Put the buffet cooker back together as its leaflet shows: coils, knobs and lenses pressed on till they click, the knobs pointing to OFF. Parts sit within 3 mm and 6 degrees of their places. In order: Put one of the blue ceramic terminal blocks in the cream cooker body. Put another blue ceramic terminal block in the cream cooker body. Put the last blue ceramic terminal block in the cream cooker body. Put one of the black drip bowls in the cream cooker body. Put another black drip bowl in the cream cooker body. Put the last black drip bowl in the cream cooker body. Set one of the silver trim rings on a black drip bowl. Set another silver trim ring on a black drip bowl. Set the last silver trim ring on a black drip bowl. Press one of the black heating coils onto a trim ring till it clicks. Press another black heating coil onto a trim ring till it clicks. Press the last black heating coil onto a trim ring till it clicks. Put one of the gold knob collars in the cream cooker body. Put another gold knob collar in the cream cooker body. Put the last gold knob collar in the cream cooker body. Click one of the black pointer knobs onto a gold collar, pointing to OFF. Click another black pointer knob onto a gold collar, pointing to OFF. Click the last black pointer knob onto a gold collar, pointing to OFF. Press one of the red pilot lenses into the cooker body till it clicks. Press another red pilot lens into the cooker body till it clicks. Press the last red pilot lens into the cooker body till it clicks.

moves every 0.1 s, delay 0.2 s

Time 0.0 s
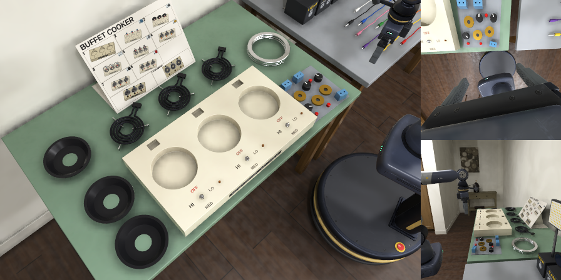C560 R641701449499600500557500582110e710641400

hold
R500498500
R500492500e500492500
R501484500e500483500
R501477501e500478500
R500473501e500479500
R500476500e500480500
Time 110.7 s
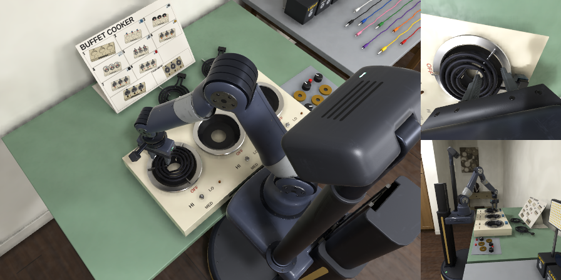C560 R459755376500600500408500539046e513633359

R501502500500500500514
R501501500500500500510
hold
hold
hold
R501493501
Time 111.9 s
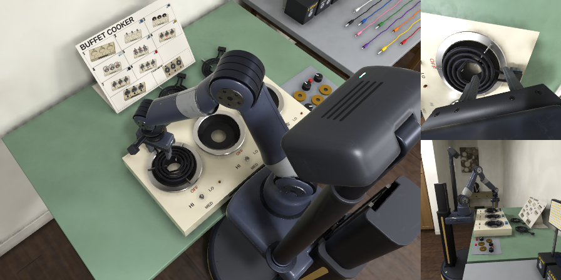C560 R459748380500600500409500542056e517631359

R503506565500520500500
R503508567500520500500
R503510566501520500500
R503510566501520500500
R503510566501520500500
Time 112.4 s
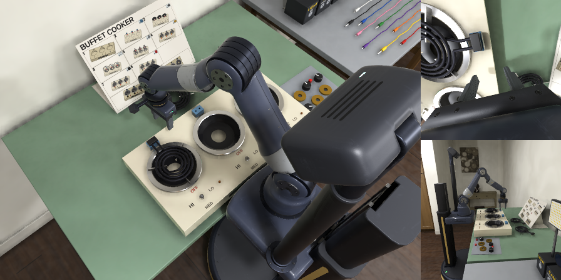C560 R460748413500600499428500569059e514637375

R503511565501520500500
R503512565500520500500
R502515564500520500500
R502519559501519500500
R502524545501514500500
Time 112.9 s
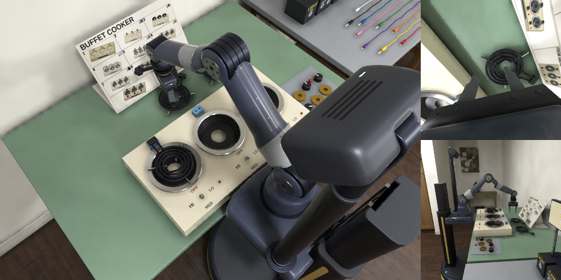C560 R461754449500600499459501591059e511654396

R502526530501509501500
R501522514
R501516505501501500500
R500507499
hold
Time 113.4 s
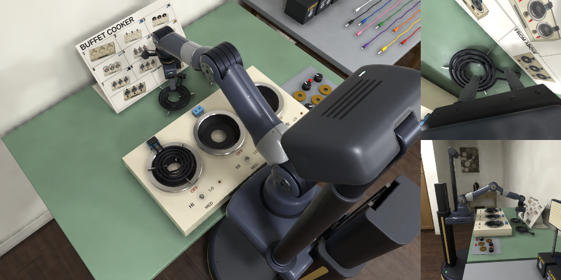C560 R462767471500600499480501598059e510675410

R500499499
hold
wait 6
R500499499
hold
hold
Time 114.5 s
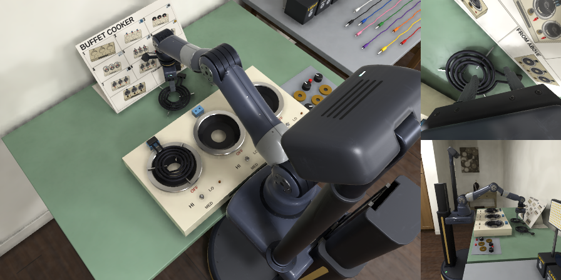C560 R462769470500600500480500598059e509675410

hold
R501502499
R501506498
R500511498500501501500
R500513499
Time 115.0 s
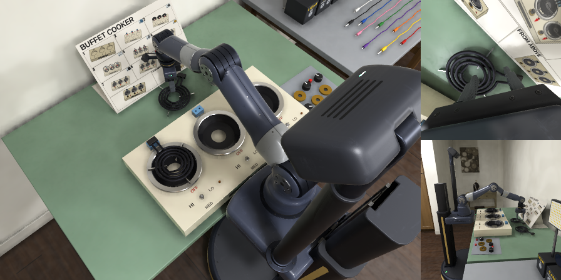C560 R462770470500600500480500598059e509676410

R501511499
R501507500
hold
hold
R501499499501500500477
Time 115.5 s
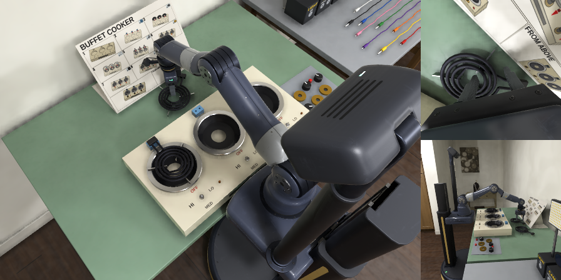C560 R462775470499600500481500598059e509678410

hold
hold
hold
hold
hold
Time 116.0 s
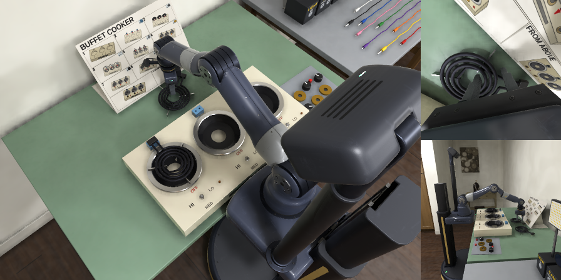C560 R462775470500600501481499598046e508678410

R500493500
R501484499500499500500
R503470496500495500500
R506459492499491500500
R512453481499485500500
R520456469499480500500
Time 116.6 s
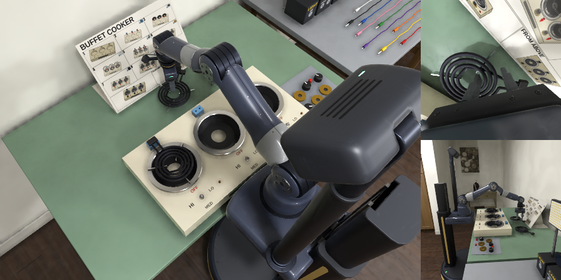C560 R463764468499600501474499597046e511670407

R526465459499478500500
R531474452499478500500
R534483447499477499500
R535489446499477499500
R534492446499477499500
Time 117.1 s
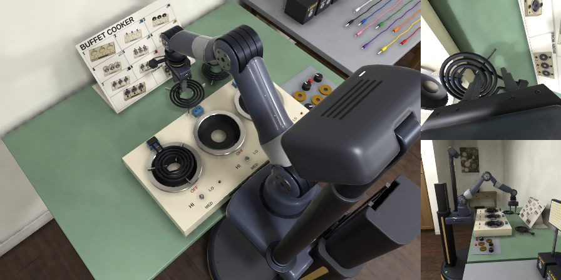C560 R475748449499600501442499581046e519647395

R534493446499478500500
R533496449499479500500
R530499454499481499500
R524503463499486499500
R517506474500492499500
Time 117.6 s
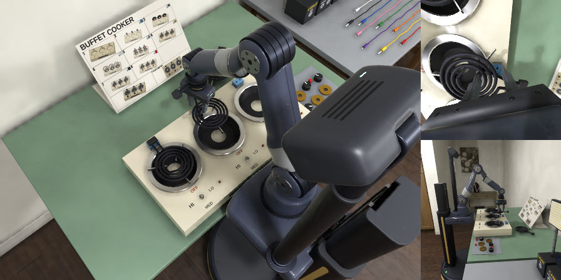C560 R492746421499600500414499551046e532629377

R510508486500496500500
R504508495
R501505499
R501502500
R501500500
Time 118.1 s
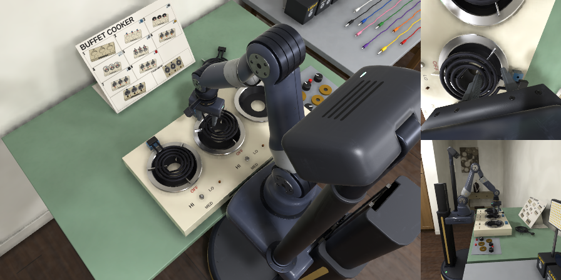C560 R499750411499600500408499540046e535626371

hold
hold
R501499500500500499500
hold
hold
hold
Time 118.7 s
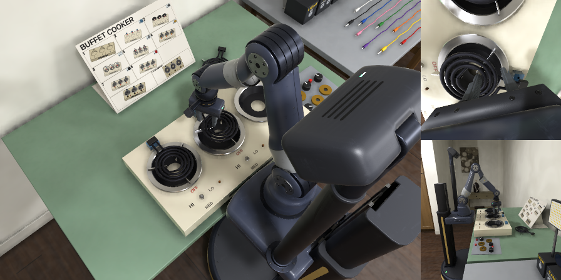C560 R499750411500600500409500540046e535626372

R501499499
R501501498500499500500
R501503498501498500500
R501504499
R501504500
R501505500
R501505500
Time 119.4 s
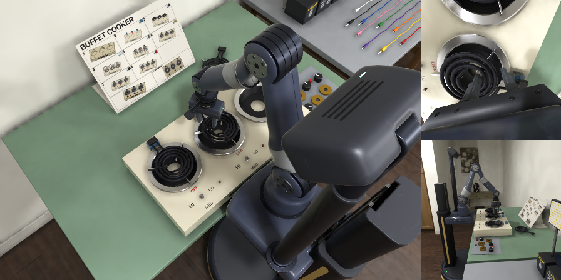C560 R499751411500600501408500539046e534626372

R501505500
R501504500
R501504499
hold
hold
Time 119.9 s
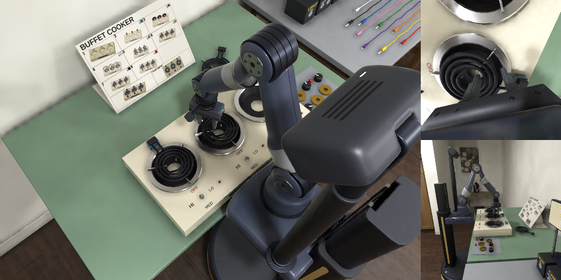C560 R499754411500600501408500539046e533628374

R501502500500500499514
R501501500500500499510
hold
hold
hold
hold
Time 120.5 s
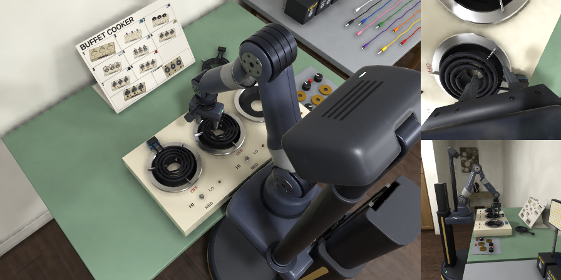C560 R499755411500600501408500539056e532628374

hold
R501493500
R501487501500501500500
R502481508500507501500
R504480515500514500500
R505485521500524500500
R505492524500532500503
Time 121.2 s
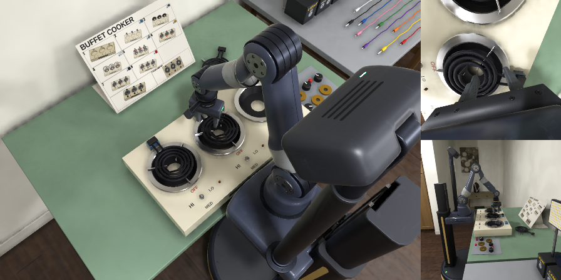C560 R499750412500600501410500543056e535626372

R505497524500536500500
R505499524500537500500
R505500523500537500500
R505501523500537500500
R505502524501537499500
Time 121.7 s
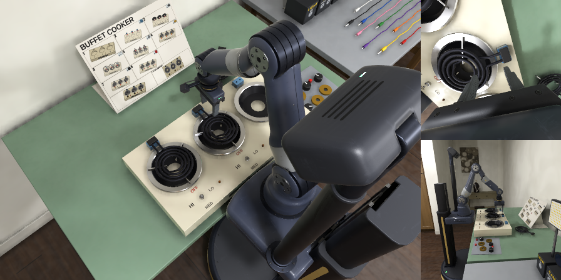C560 R501746425500600500448500585059e537627377

R505502524501537499500
R505502523500537500500
R505502523500537500500
R505503523501536500500
R505504523501536500500
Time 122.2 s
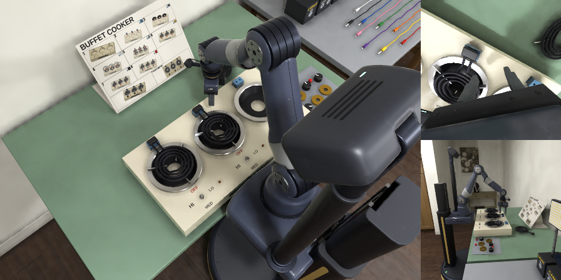C560 R504747438501600500515500599059e536631385

R505503523500537500500
R505503523500537500500
R505503522501536500500
R505503523501537500500
R505503523500536500500
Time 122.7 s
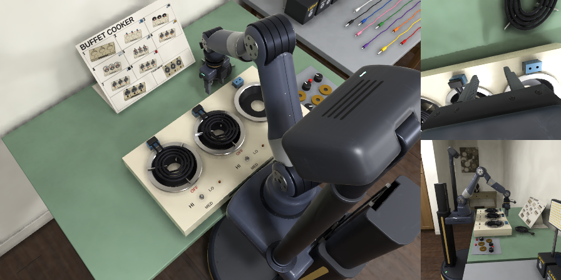C560 R506749452500600499580500561059e536638394

R505503523500536500500
R505503523501537500500
R505503522501537499500
R505503523501537499500
R504503523500537500500
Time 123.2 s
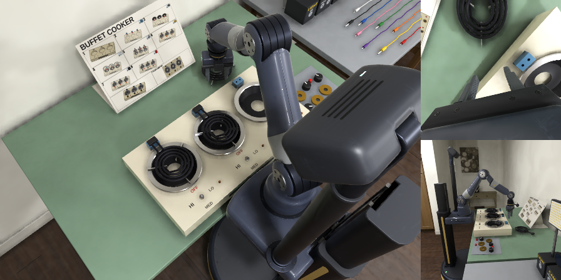C560 R509751463500600499600500503059e536643401

R505503523500536500500
R505503523501537500500
R505503523501537500500
R505503522501536500500
R505504523501537500500
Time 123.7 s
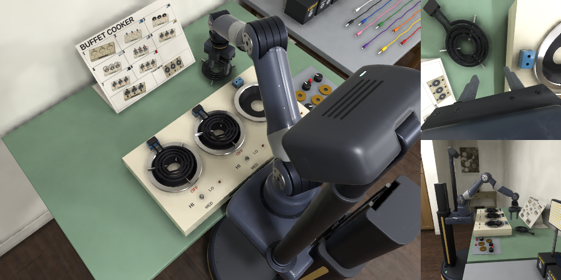C560 R511753476500600500578500438059e537651409

R505504523500537500500
R505505523500537500500
R505505522501537499500
R505506522501537499500
R504507522500537500500
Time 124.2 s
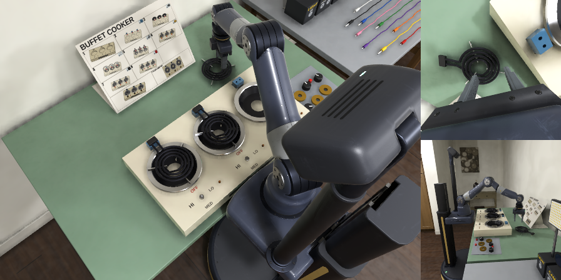C560 R513755489500600499521499402059e537661417

R504508521500536500500
R505510521501536500500
R505516519501531500500
R504521517500526500500
R502520510500515499500
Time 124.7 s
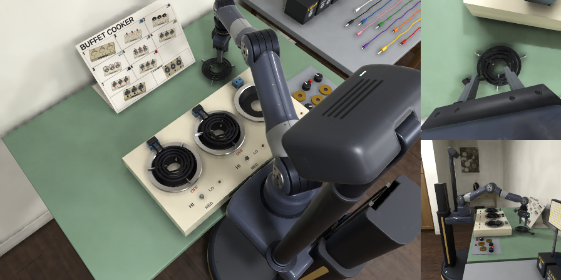C560 R516760502500600500448500414059e538679426

R501514503
R500507499501500500500
hold
hold
hold
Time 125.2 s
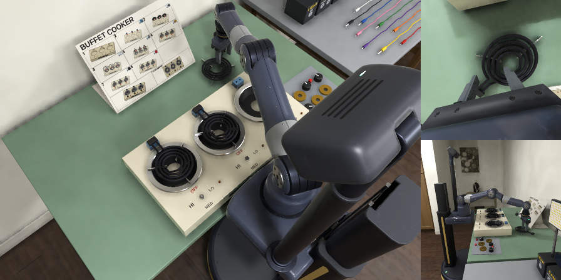C560 R517768506501600499433500426059e538687428

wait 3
R500502499
R500506499
R501511499
R501514499501500501500
R501512499
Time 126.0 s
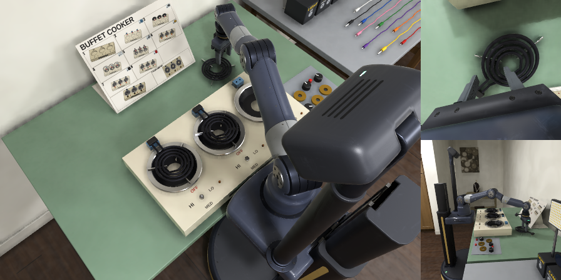C560 R517770506500600500433500425059e538687428

R500507499
R500503499
hold
hold
R500499499500500500477
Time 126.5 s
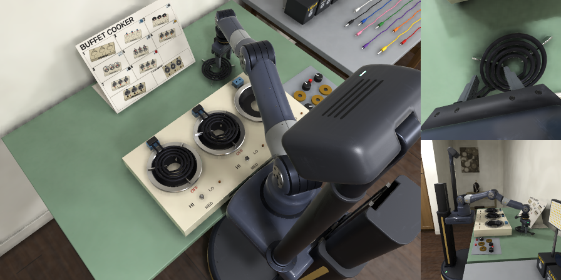C560 R517775506500600500433500425059e538689429

hold
hold
hold
hold
hold
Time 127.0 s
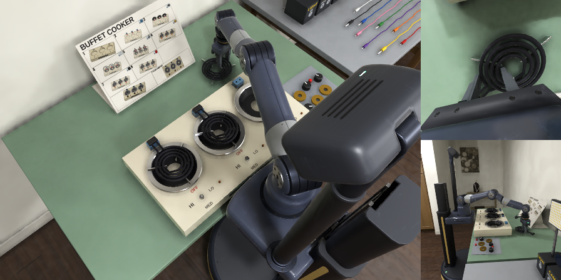C560 R517775506500600500433500425046e538689429

R501492499
R501483499
R502468497500495500500
R504458493500489500500
R508451485500484500500
R513452476499481500500
R518460467499479501500
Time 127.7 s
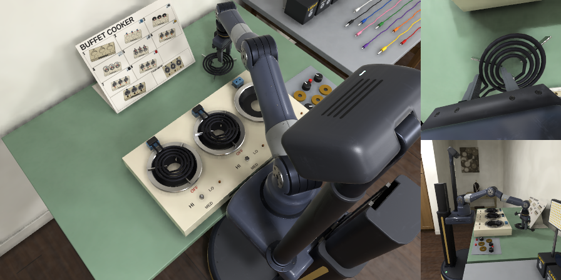C560 R517764505500600501440501420046e539680426

R522470460499479501500
R525480455499479500500
R526487452499479500500
R527494451499479500500
R527497451499479500500
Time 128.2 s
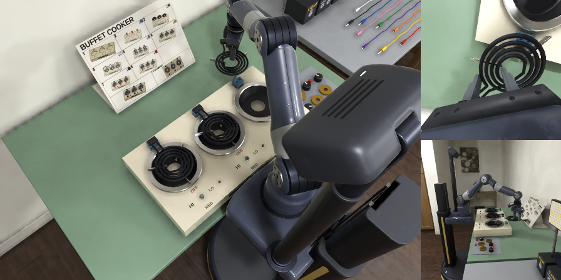C560 R529745484500600501478501402046e547647408

R526499452499480500500
R526502453499481500500
R521505461499485500500
R516508471499490500500
R509509485499495500500
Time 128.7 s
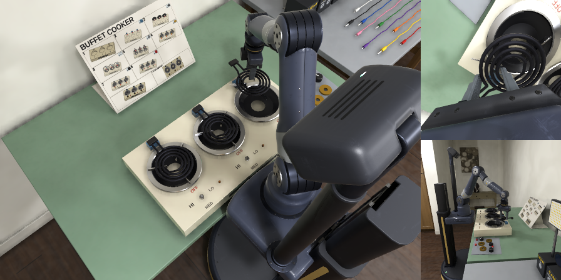C560 R542745461500600501513501401046e553634395

R504509493
R501505498
R500502499
hold
hold
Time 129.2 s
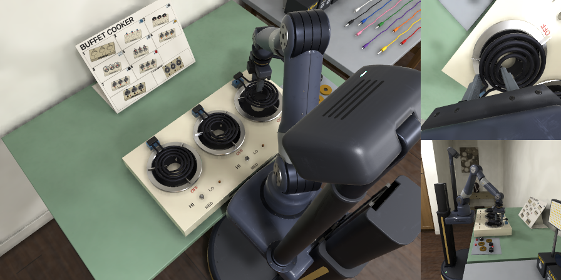C560 R546750453500600500522500403046e555633393

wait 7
R500499499
hold
hold
hold
R501501499500500499500
R501503498
R501504498
R501504498
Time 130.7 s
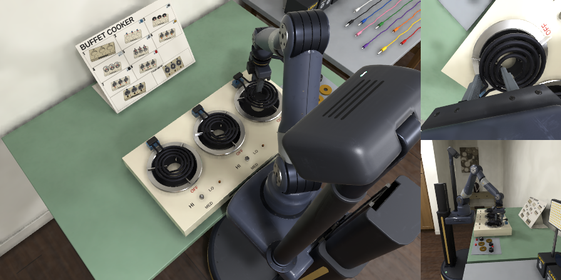C560 R546750453500600500522500403046e555633393

R501504499
R500504499
R500504500
R500504500
R501504499
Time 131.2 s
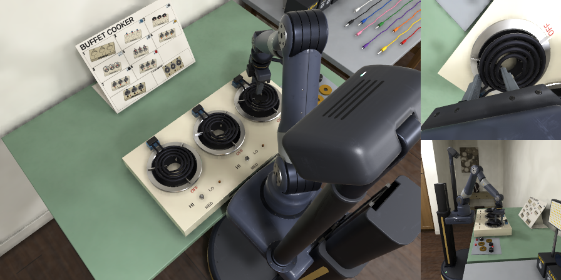C560 R546753452501600500522500403046e554634395

R501504499
R500504499
R500504499500500499500
hold
hold
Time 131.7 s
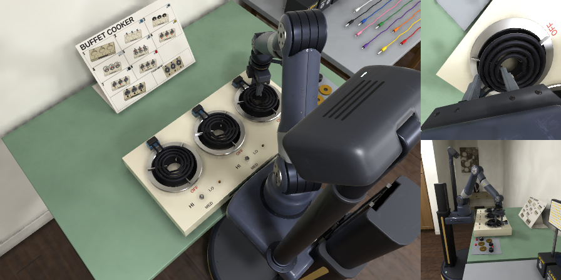C560 R546755453500600500522500403046e554634396

R500503499500500500514
R500501499500500500510
hold
hold
hold
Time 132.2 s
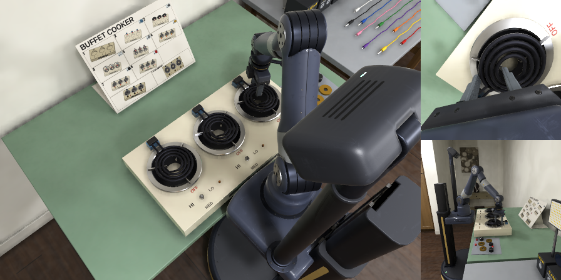C560 R546755452501600500522500403056e554635396

R500495500
R501489500
R506483500500498500500
R514481502500495500500
R528487504500490500500
R541497506500484500511
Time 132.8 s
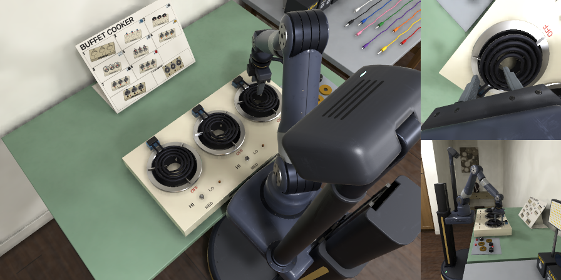C560 R547751453501600500524500403056e555633393

R548505507500481500500
R550511508500479501500
R550515508500479501500
R550517508500479500500
R546521507500479499500
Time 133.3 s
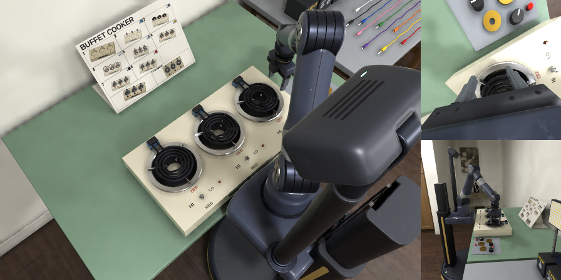C560 R569750456500600501551500414067e565634395

R543524506500480500500
R532527505500484500500
R521527503500488500500
R509522501
R503514500501498499500
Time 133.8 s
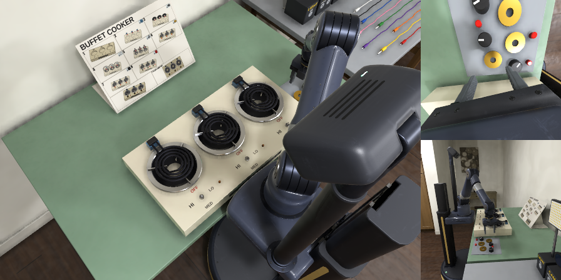C560 R594764460499600500580500440067e579645406

R500506499
hold
hold
hold
hold
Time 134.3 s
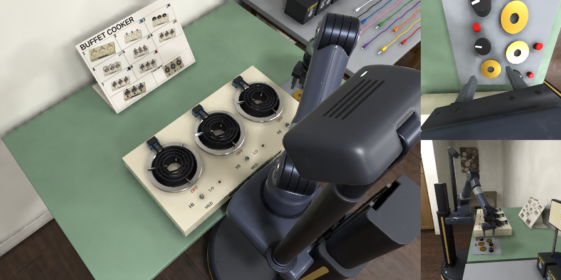C560 R595769460500600500582500443067e580647407

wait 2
R500504500
R500509500
R500514500
R500516500
R500514500
R500509499
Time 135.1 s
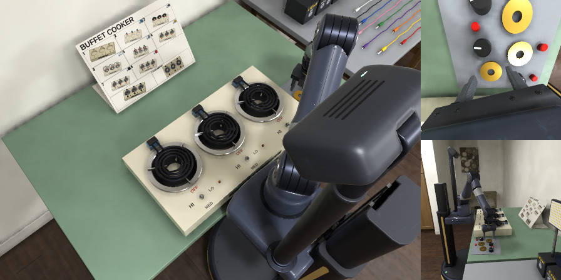C560 R595774461500600500582500443067e581649409

R500504499
hold
hold
R499499499499500500475
hold
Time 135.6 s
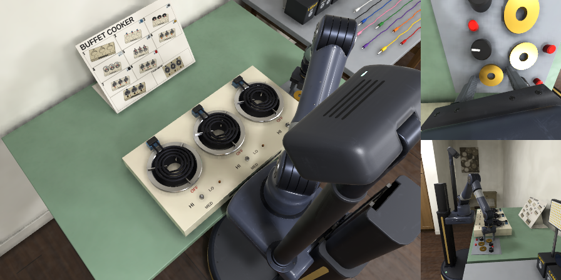C560 R596778461500600501582500443067e581652412

hold
hold
hold
hold
hold
hold
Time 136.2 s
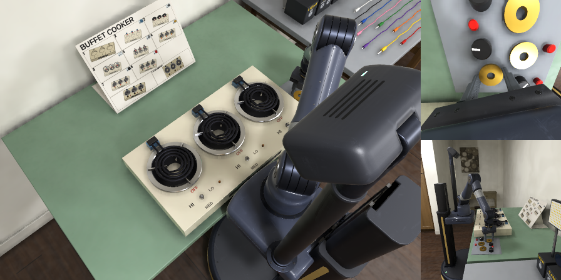C560 R595778461500600500582500443051e581652412

R500493500
R500484499
R498469497
R494456494501499500500
R484450485500498500500
R474452475499497500500
R465462466500496500500
